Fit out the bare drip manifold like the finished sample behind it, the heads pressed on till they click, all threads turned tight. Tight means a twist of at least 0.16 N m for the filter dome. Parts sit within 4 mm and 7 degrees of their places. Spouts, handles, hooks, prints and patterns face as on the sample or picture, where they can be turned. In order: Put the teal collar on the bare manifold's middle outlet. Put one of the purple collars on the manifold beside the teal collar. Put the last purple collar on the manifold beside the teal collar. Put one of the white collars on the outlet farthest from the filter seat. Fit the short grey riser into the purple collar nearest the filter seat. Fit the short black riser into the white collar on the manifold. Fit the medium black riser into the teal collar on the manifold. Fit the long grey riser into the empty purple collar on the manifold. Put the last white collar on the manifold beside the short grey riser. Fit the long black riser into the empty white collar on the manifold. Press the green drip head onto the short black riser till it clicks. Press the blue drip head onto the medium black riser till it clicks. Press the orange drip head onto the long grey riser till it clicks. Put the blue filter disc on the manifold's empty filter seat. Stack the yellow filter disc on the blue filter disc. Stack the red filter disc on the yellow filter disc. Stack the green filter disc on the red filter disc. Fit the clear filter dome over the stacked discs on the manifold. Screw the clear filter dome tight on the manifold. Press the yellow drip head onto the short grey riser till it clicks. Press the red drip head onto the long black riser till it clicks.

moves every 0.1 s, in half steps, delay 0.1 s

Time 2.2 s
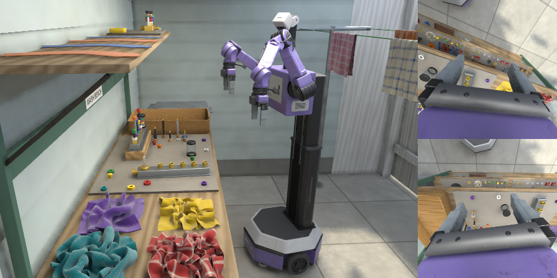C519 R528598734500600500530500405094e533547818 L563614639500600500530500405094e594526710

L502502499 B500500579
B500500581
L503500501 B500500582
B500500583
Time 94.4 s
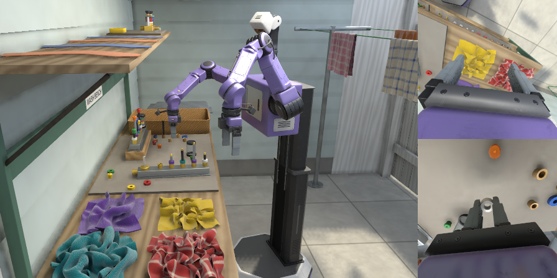C519 R446660720499600501490499600025e494573780 L518614552500600500528500404094e550526622

R486484377
R487488379
R486490380
R486490380
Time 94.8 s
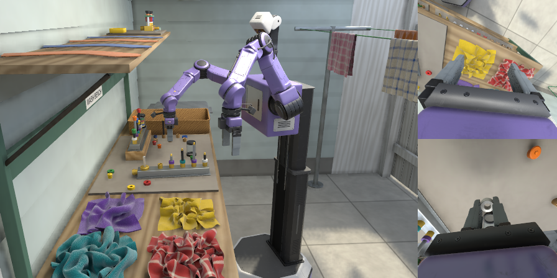C519 R444658697500600501490499600025e485571763 L518614552500600500528500404094e550526622

R485492378
R485494378
R486496380
R486496380
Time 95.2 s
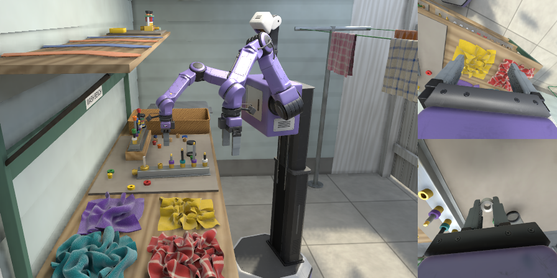C519 R442656675500600500490500600025e480572743 L518614552500600500528500404094e550526622

R485498378
R484502381
R485506386
R485510397
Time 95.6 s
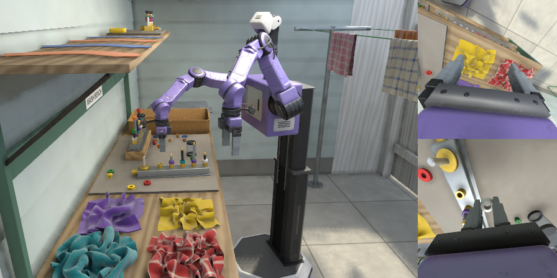C519 R439656652500600500490500600025e480577721 L518614552500600500528500404094e550526622

R488514419
R491516446
R493512476
hold
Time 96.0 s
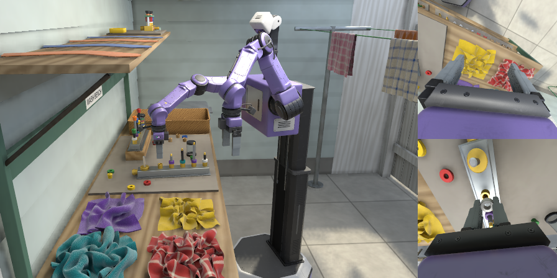C519 R438658640500600500490500600025e484583708 L518614552500600500528500404094e550526622

R497502502
hold
hold
hold
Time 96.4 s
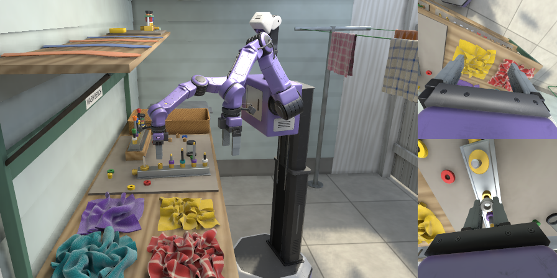C519 R438658640499600500490500600025e484583708 L518614552500600500528500404094e550526622

hold
R498502501
hold
R498502501
hold
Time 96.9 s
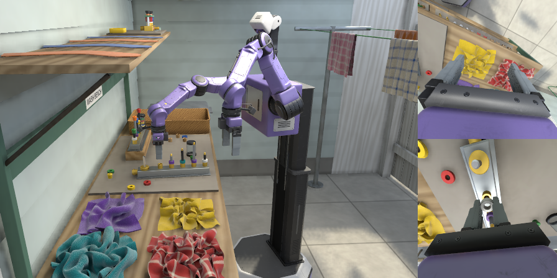C519 R438658640499600500490500600025e484584708 L518614552500600500528500404094e550526622

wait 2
R502512499
R503522498501500497500
R503534498
R503536498
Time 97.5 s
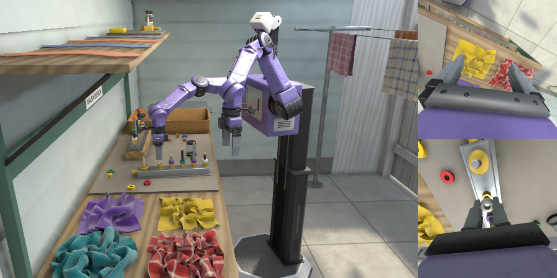C519 R438661640500600500490500600025e484586707 L518614552500600500528500404094e550526622

R502532499
R502524499
R500514500
hold
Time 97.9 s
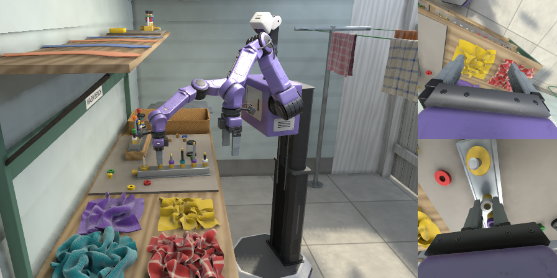C519 R438666640500600500490500600025e484589706 L518614552500600500528500404094e550526622

hold
hold
R501504502500500500511
hold
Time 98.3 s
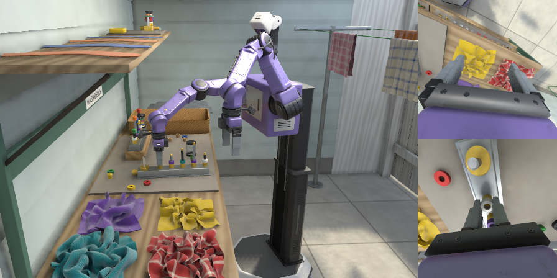C519 R438666640500600500490500600036e484589706 L518614552500600500528500404094e550526622

hold
hold
R502498499
R499484498
R498466504
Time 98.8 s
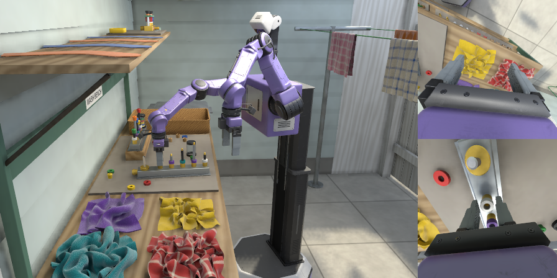C519 R438665640500600500490500600036e484588706 L518614552500600500528500404094e550526622

R495452532
R495448565
R492456596
R489464615
